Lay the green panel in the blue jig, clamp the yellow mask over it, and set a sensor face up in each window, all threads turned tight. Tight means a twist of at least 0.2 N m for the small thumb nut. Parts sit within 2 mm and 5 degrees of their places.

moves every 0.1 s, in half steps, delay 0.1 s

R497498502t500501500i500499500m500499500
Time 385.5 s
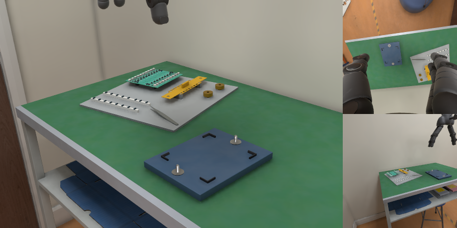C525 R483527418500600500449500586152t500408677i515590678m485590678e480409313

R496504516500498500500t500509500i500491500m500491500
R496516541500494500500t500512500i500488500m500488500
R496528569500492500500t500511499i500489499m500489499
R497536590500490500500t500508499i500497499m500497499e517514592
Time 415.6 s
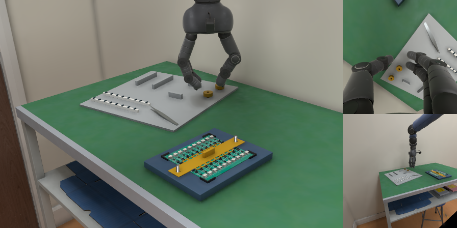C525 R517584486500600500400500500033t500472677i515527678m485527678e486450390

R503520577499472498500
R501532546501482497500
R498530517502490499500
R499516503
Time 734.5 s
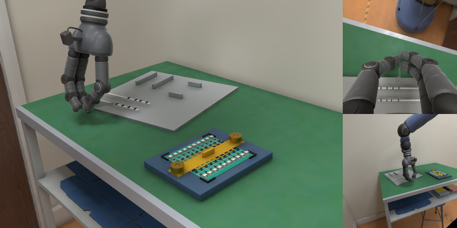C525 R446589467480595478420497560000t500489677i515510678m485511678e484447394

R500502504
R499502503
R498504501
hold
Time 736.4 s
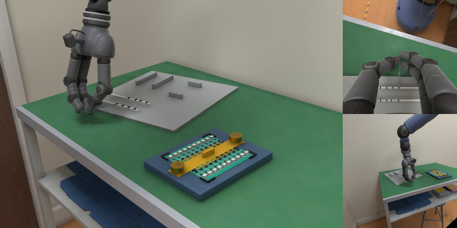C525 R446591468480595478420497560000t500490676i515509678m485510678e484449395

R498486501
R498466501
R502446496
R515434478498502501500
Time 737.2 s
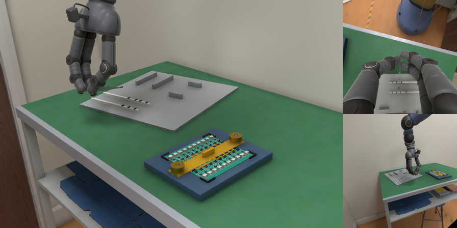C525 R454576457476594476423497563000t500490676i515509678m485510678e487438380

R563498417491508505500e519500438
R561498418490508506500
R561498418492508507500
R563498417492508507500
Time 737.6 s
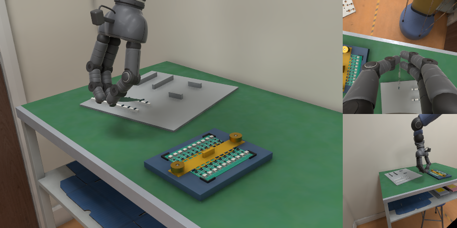C525 R467576441471592473426497567000t500490676i515509678m485510678e490437370

R564498416491508505500e509498453
R563496417491508505500e506496462
R562496420492506507500e506498462
R563498417492506507500e506502462
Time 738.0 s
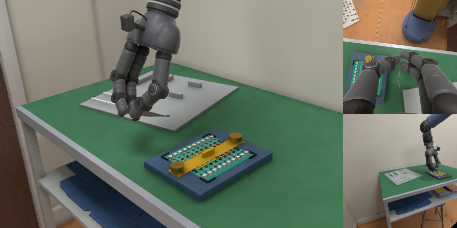C525 R480576424465589470431497572000t500490676i515509678m485510678e492437358

R563498417491508505500e505504469
R559502422491508505500e505508476
R552508430494506506500e505514485
R535522452495504503500
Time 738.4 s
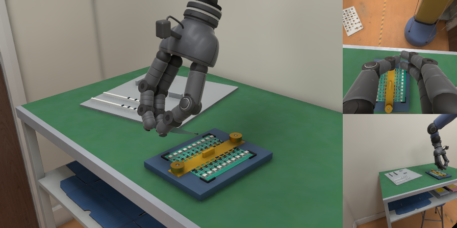C525 R493576406459586468435497576000t500490676i515509678m485510678e493437349

R516528477
R502522492497500499500
hold
hold
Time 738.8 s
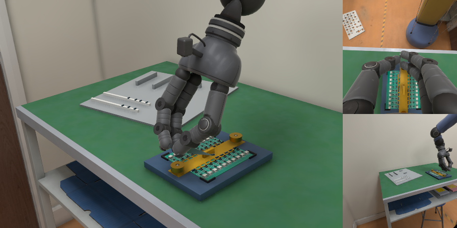C525 R499582399456584467437497577000t500490676i515509678m485510678e494441348

hold
R498496501
hold
hold
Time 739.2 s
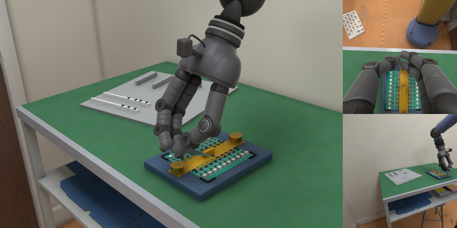C525 R499582399457584467436497577000t500490676i515509678m485510678e494441348

hold
R496500500
R496504500
R496506500
R497504502
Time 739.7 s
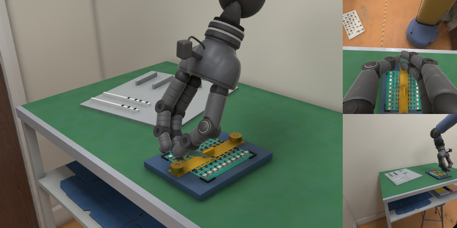C525 R498583399457584467436497577000t500490676i515509678m485510678e494441348

R497502502
hold
R498498501
hold
R498496501
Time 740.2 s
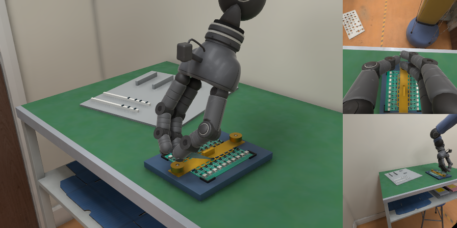C525 R499583399457584467436497577000t500490676i515509678m485510678e494442348

R498496501
hold
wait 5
R497494499
R495494499
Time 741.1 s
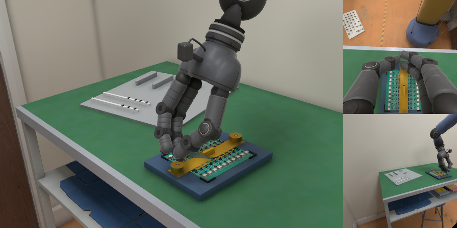C525 R499583399457584467436497577000t500490676i515509678m485510678e494442348

R495494499
hold
hold
R497500499
R497504499
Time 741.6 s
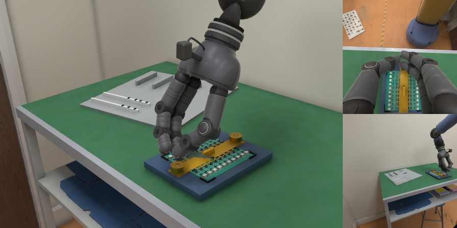C525 R498583399457584467436497577000t500490676i515509678m485510678e494442348

hold
hold
R497498502
R499498503
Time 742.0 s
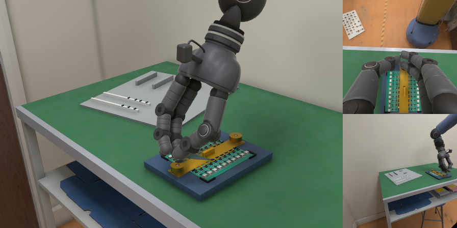C525 R498584399457584467436497577000t500490676i515509678m485510678e495442348

hold
R498496501
hold
hold
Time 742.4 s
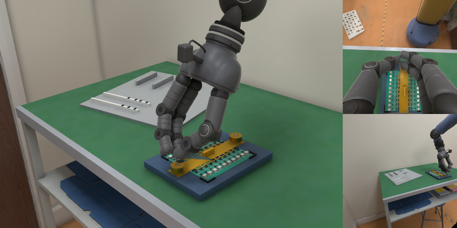C525 R499584399457584467436497577000t500490676i515509678m485510678e495442348

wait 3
Rt500511495i500490496m500491496
Rt500509496i500492497m500492497
Rt500508497i500493497m500493497
Rt500507497m500494497
Rt500506498i500494498m500495498
hold
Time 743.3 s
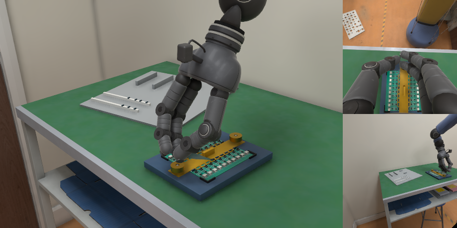C525 R499584399457584467436497577000t500490677i515509678m485510678e495442348

Rt500506498i500495498m500495498
Rt500506498
hold
Rt500505498
Rm500496499
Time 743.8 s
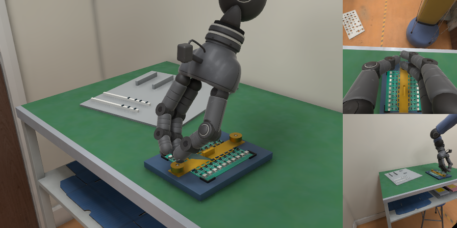C525 R499584399457584467436497577000t500489677i515510678m485511678e495442348

hold
hold
R498494501i500496498
R496490505
R488478516501498497500t500504498
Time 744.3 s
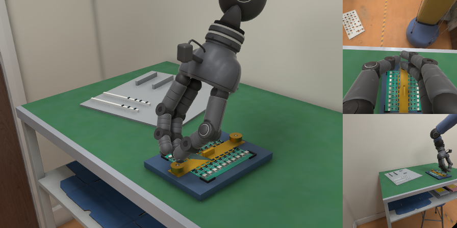C525 R499584399457584467436497577000t500489677i515510678m485511678e495442348

R477468532m500496498
R463472556504496495500e494486529
R450486578506494494500e494494541
R444494586506492494500m500497499e494502550
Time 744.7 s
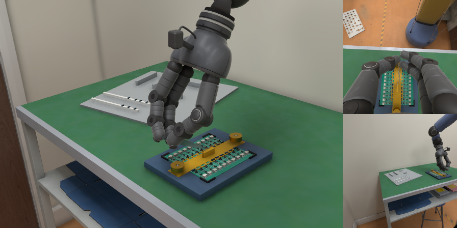C525 R495579406459585468435498576000t500489677i515510678m485510678e494439350

R441496590506492494500e495510554
R441496590508492493500e494508552
R441498590508492493500e492508553
R441496590508492493500e489506557
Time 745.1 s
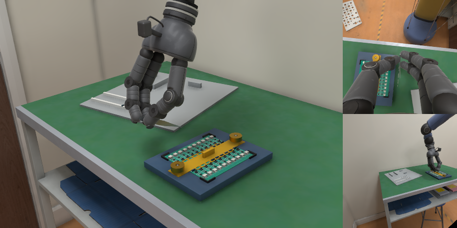C525 R484579424465588469430498572000t500489677i515510678m485511678e492439361

R441498593508494493500e487506561
R441498593509494495500
R441498590509492495500
R443498589508492493500
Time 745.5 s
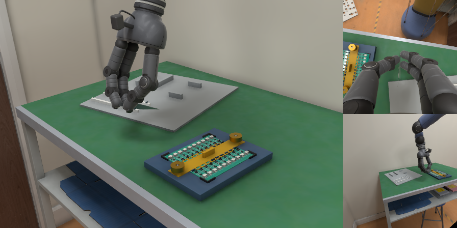C525 R472579444471591472427498568000t500489677i515510678m485511678e489439374

R441496590508492493500e478506569
R442498592509492495500e474506571
R443502589509492495500e475510568
R449520576509494495500e478522561
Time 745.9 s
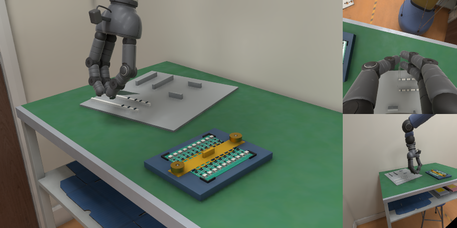C525 R460579463476594475422497563000t500489677i515510678m485511678e484440389

R459536561509494495500e484532551
R476546535
R491542512
R497528499502500499500
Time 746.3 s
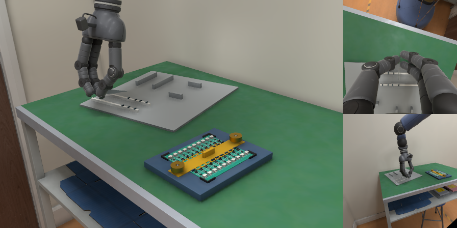C525 R452587476480595478420497560000t500489677i515510678m485511678e481447400

hold
hold
hold
hold
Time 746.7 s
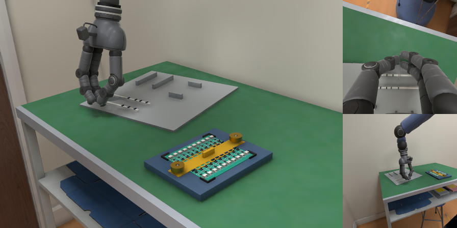C525 R452589476480596478420497560000t500489677i515510678m485511678e481448400

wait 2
Ri500497499
R498498501
R500500504
R503502505
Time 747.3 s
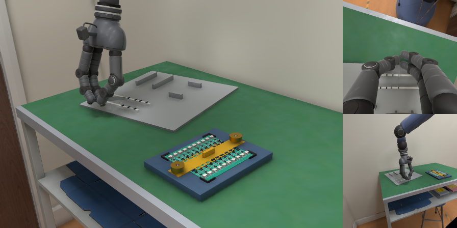C525 R452589476480596479420497560000t500489677i515510678m485511678e481448400

R502504503
R499502503
R498504504
R498504504
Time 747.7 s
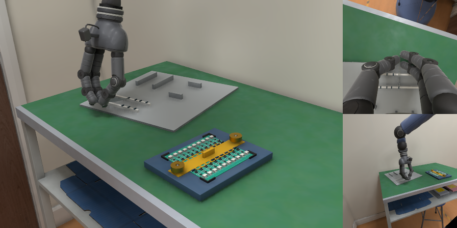C525 R453590477480596478420497560000t500489677i515510678m485511678e481449401

R498504501
hold
R497498499
hold
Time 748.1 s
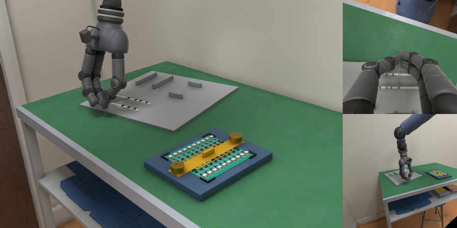C525 R453591477480596479420497560000t500489677i515510678m485511678e481450401

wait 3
Rt500508497i500494498m500494498
Rt500513494i500490496m500490495
Rt500515493i500488495m500488495
hold
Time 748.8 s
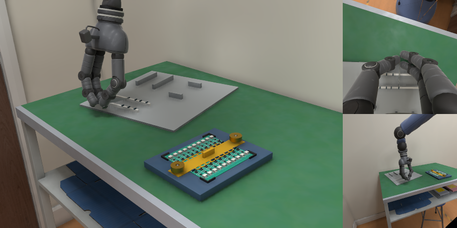C525 R453591477480596479420497560000t500490677i515510678m485510677e481450401

hold
hold
R498496501
R498494501
R498492501
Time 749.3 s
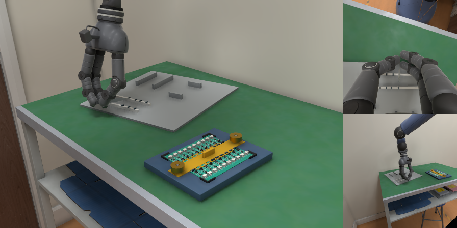C525 R453591477480596479420497560000t500490677i515510678m485510677e481449401

R497486499
R497466499
R500444493
R515434470497504502500e506456466
